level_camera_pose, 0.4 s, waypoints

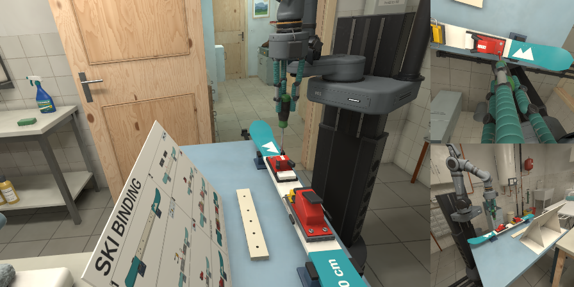R 191 231 686, 1 100 0, -85 0 52, 31. Base. Camera 471, -3 45 89, 100 7 0
R548558422501600500415500552031 B500500500

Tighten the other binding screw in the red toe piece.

R547558422501600501407501463016 B500499500
